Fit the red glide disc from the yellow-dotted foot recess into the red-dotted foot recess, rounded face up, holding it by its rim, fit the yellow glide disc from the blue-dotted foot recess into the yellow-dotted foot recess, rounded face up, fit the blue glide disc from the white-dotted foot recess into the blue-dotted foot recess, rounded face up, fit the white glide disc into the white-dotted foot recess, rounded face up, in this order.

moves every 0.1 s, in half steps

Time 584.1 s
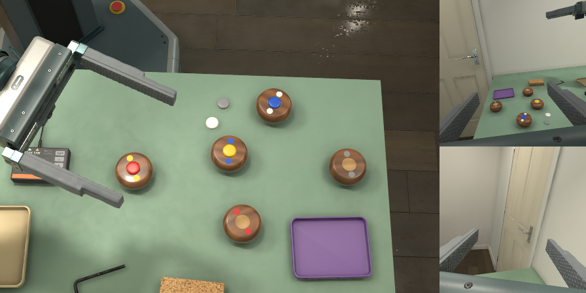C569 R480668312591507460460498408128e350709317 L538711426495515401400496505128e510771530

R498498501500500500493 L498498501
R497516505504502505500
R494542512509506511482
R490578523513508520500
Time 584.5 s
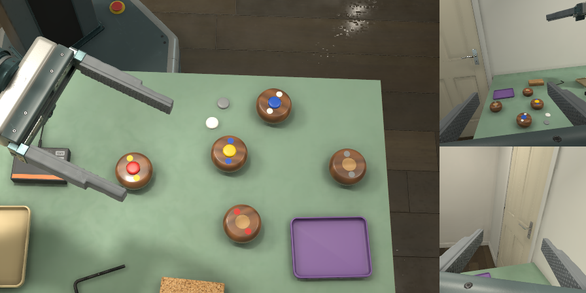C569 R479673313590512459459499409110e350709317 L538711426495515401400496505128e510771530

R488608530518512526489
R483626534522514531500e525524503
R483636536525516534488
R481636538525516534500
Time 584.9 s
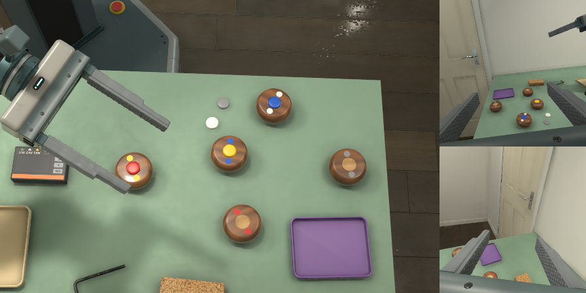C569 R477695319583534455451503413087e354713318 L538711426495515401400496505128e510771530

R480636539525516534489
R478636540525516534500
R477636541526516536484
R474636544526516536500e550540511
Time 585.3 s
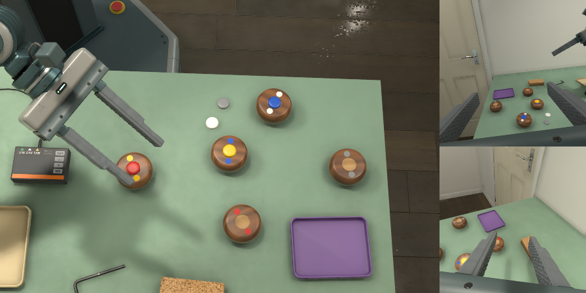C569 R474717325571553454443505418060e360718319 L538711426495515401400496505128e510771530

R472634545526516536500e551548516
R472634548526516536500
R471632546525516534500
R471632546525516534500
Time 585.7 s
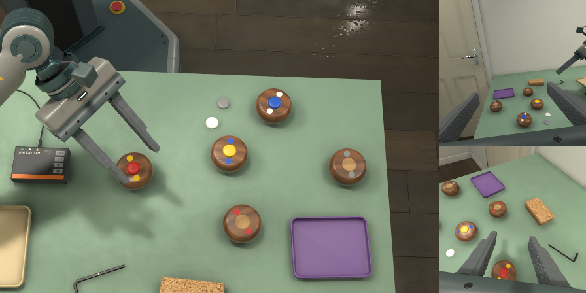C569 R469744334551575458433504425060e368727321 L538711426495515401400496505128e511771530

R469632548525516534500e532534518
R473614540522514531500e526520510
R478588530516510523500e517514509
R487556518510506515500
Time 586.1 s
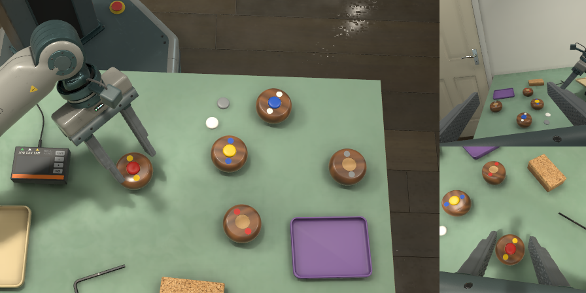C569 R465762340535587464428501431060e372732324 L538711426495515401400496505128e510771530

hold
R495508504502502503500
hold
hold
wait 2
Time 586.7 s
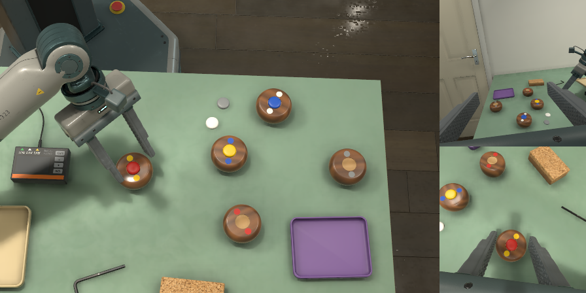C569 R464765341531589466427500432060e373733325 L538711426495515401400496505128e510771530

hold
R497496500
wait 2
R498496501
hold
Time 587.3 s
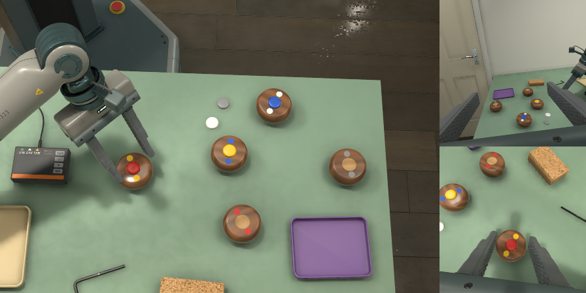C569 R464765341531589466427500432060e373733325 L538711426495515401400496505128e510771530

hold
R500514500500500500470
R500528500
R500530500500498500500
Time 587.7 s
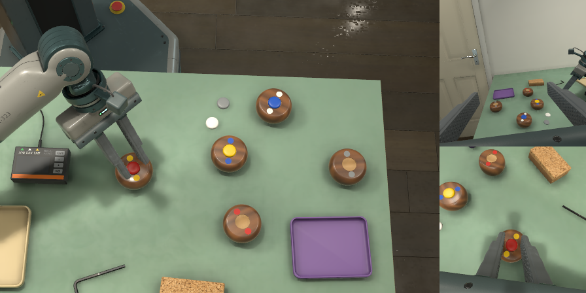C569 R464768341531589466427500432030e373734325 L538711426495515401400496505128e510771530

R500522500
R498514501
R498510501
R498512501
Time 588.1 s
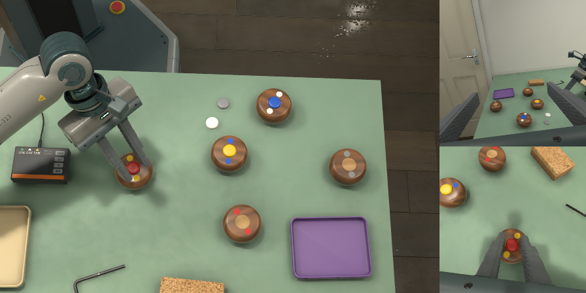C569 R464771341531589466427500431030e371735326 L538711426495515401400496505128e510771530

R498514501
R497516500
R497518500500500500491
hold
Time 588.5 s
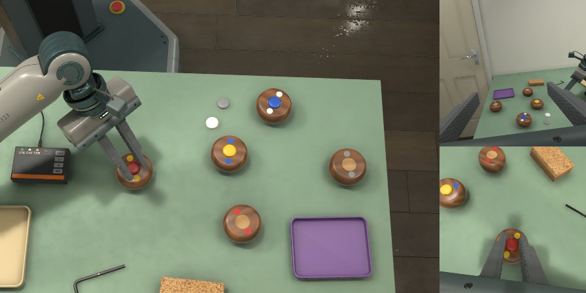C569 R464771340532588466427500432024e370735326 L538711427495515401400496505128e510771530

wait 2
R498516501
R498508501
R498498501
R498490501
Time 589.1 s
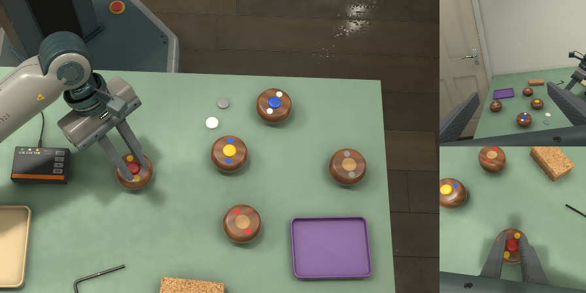C569 R464771340532588466427500432024e371735326 L538712426495515401400495505128e510771530

R502480499
R517466492500498500500
R538458483500496500500
R569464468500492500500
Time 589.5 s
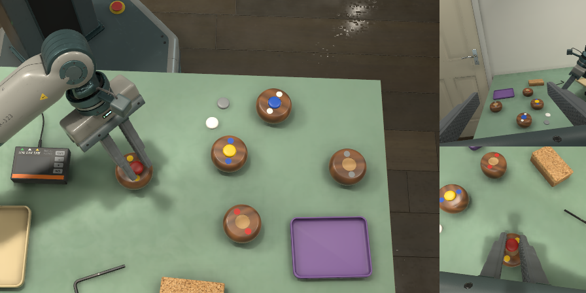C569 R467766339532589466428500431024e374733324 L538711427495515401400496505128e510771530

R596474454500490500500
R611484447500488500500e576482499
R616490443500488500500e578484502
R616496443499486498500e578484505
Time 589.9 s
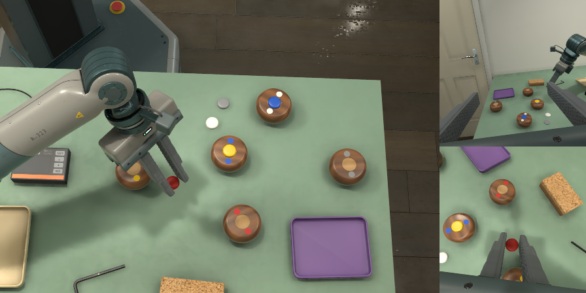C569 R486763330533589469433500426024e387729324 L538711426495515401400496505128e510771530

R618498442499486498500e577482507 L497498502
R616506443499486498500
R610512446499488498500
R587522459499490498500
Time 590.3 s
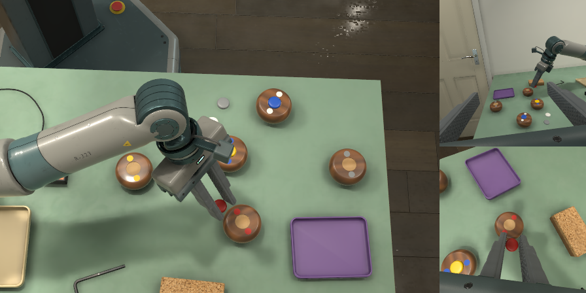C569 R506764320535589472439499421024e401725325 L538711427495515401400496505128e510771531

R559526471
R529520485499496496500
R509510495
hold
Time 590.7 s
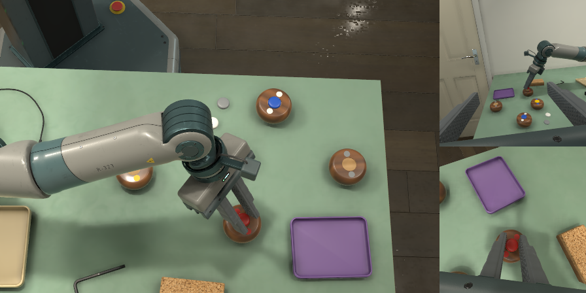C569 R514768316537589473441500419024e406725327 L538712427495515401400495505128e510771531

hold
hold
R498508501
R498516501
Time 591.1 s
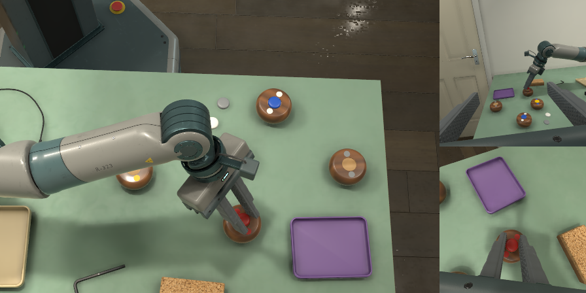C569 R514768316538589473441500419024e406726327 L538712427495515401400495505128e510771531

R498516501
R498508501498500501506
hold
hold
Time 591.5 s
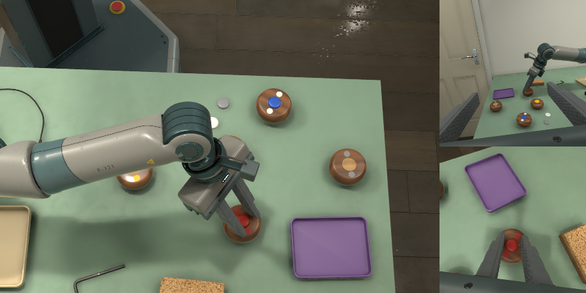C569 R514771316537589473441500419030e406727327 L538711427495515401400496505128e510771531

hold
R497498500
R497490500
R497482502
R495470517502498499500
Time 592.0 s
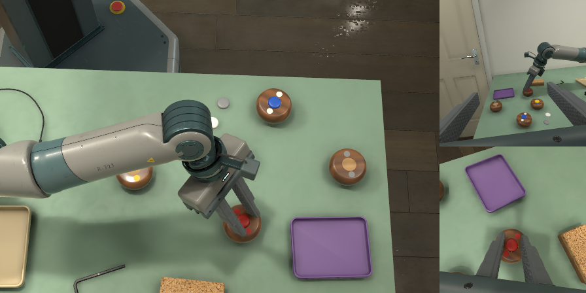C569 R514769317537589472441499419030e406726327 L538712427495515401400495505128e510771531

R492464535502496499500
R487466561500494500500
R484472582500492500500
R483484598500490500500
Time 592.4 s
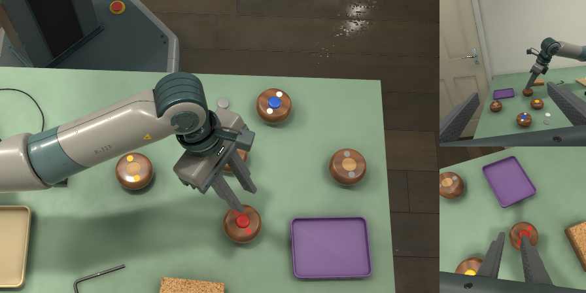C569 R512764328539588474445500417030e406725327 L538711427495515401400496505128e510771531

R481494602501490502500
R481508602501490502500e512528518
R482516596501490502500
R486524575
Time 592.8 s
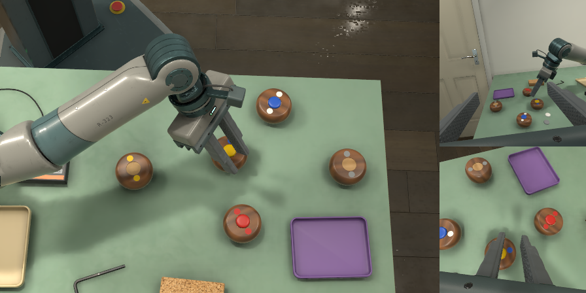C569 R510765345540589477450500414030e408729329 L538712427495515401400495505128e510771531

R490524552500494500500
R493518526
hold
hold
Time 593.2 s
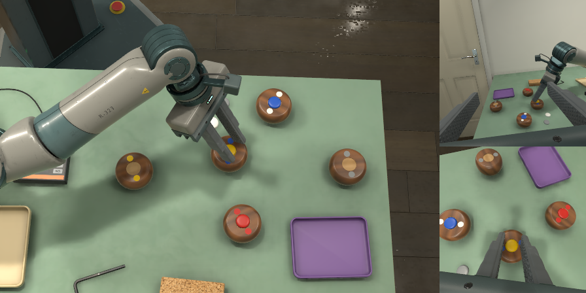C569 R509768350540589477451499413030e408732331 L538712427495515401400496505128e510771531

hold
R497506500
R499514498
R499516498
R499512498
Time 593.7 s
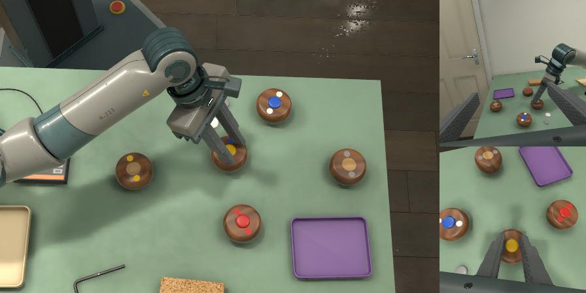C569 R509770350540589477451500413030e407733331 L538712427495515401400496505128e510771531

R497512500
R497516500
R497520500501500502500
R497522500501500502491
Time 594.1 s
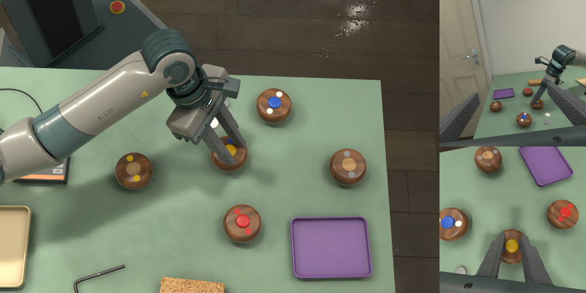C569 R509771350541588477451500413030e407734331 L538711427495515401400496505128e510771531

hold
hold
hold
R496520501
R496510501
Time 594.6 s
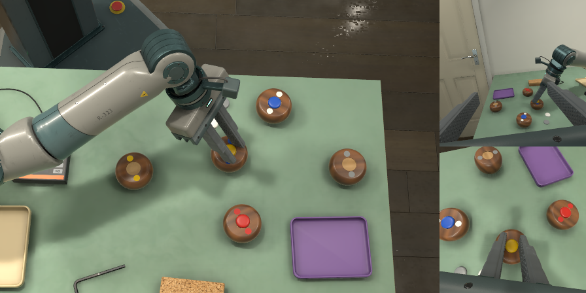C569 R509771350541588477451500413024e407734331 L538712427495515401400496505128e510771530

R496500501
R496490501
R493480501
R478466497500504500500
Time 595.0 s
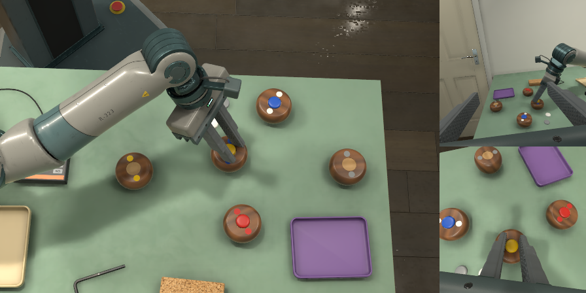C569 R509769350540589477451500413024e407733331 L538712426495515401400495505128e510771530

R453458492500508500500
R418464484500512500500
R389474476500514500500e419500475
R371486472501514502500e399506476
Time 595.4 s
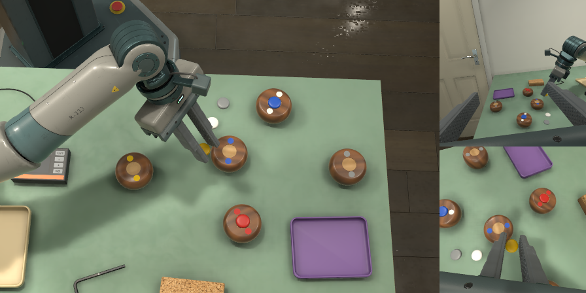C569 R497764347539589475446500416024e399731327 L538711427495515401400496505128e510771531

R365496472501516502500
R365506472501516502500
R372516474498516501500
R397524480498512501500
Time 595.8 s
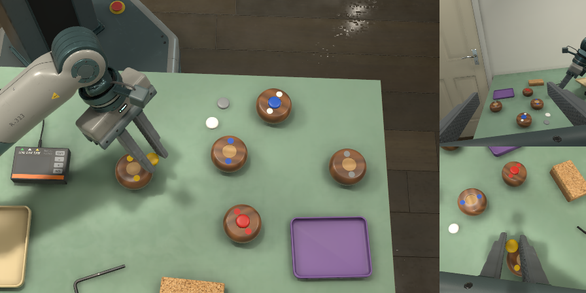C569 R471765342536589471438500422024e378732324 L538711427495515401400496505128e510771531

R428528486501510502500
R461522493501506502500
hold
hold
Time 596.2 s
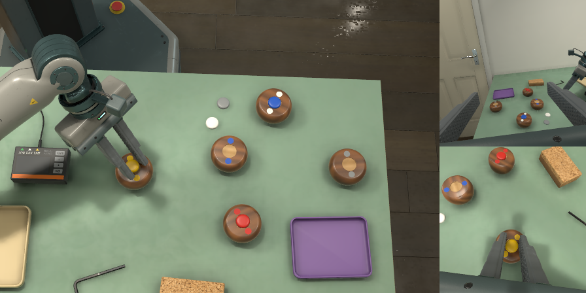C569 R465768340535589470435500424024e368732324 L538711427495515401400496505128e510771531

hold
hold
R500506500
R500514500
R500516500
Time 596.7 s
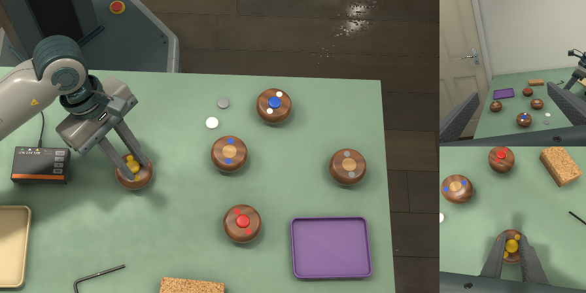C569 R465769340535589470435500424024e368733324 L538711427495515401400496505128e510771530

R498510501500500500506
hold
hold
hold
R498498501
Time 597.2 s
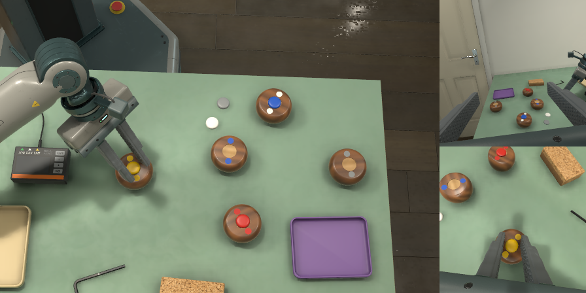C569 R465771340535589470435500424030e368733325 L538711427495515401400496505128e510771531

R498490501
R501482502
R516468508499496498500
R536462520499494498500
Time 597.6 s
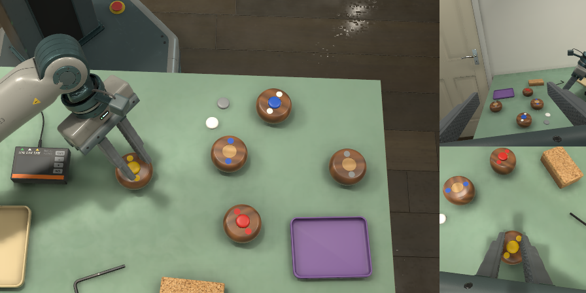C569 R466767341535589470436500423030e369732324 L538711427495515401400496505128e510771531

R564464536499490498500
R587474548500486500500e607508512
R603484556500484500500
R609492559499484498500
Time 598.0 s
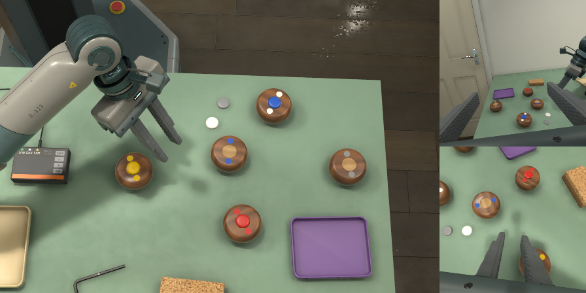C569 R482763349538589473442500418030e386733325 L538712427495515401400496505128e510771530

R609496559499484498500
R607496561499484498500
R607496561500484497500
R608496562499484496500e599502541
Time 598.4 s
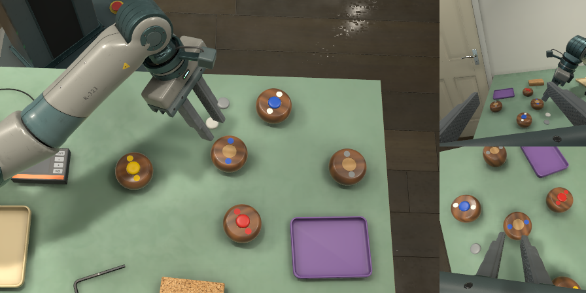C569 R502763360540588477450500413030e406732330 L538712427495515401400496505128e510771531

R609498559499484496500e595500545
R609500559500484497500e591496547
R606506556499486498500e586494547
R600514556499486496500
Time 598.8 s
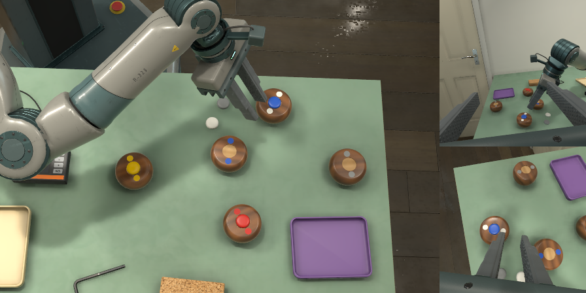C569 R521764370543588480459499409030e423732338 L538712427495515401400495505128e510771531

R576522544499488496500
R552524530500490497500
R524518514
R509508505
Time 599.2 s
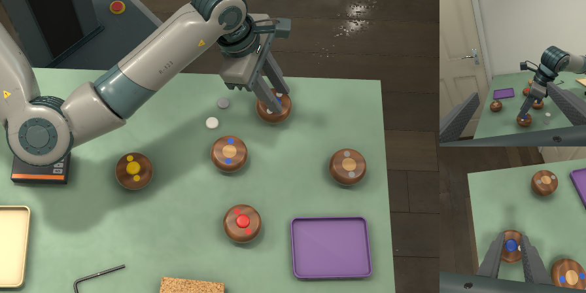C569 R531768375544588482463500407030e431732344 L538712427495515401400496505128e510771531

hold
hold
hold
R497506500
R497514500
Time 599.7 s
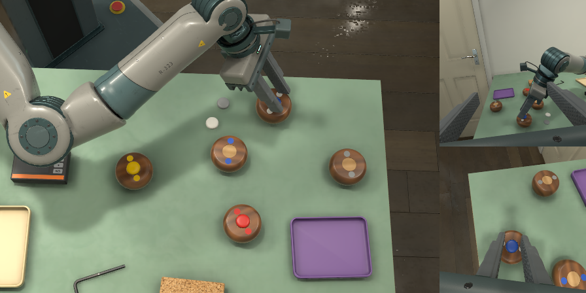C569 R531769375545588482464500407030e431732344 L538712427495515401400495505128e510771531

R497516500
R497512500
R497514500
R497518500
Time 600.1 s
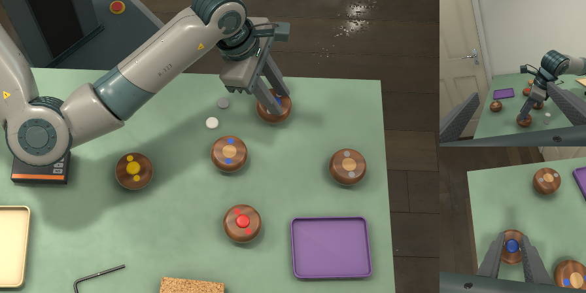C569 R531771375545587482464500407030e430733344 L538711427495515401400496505128e510771531

R496522501
R497524500500500500491
hold
hold
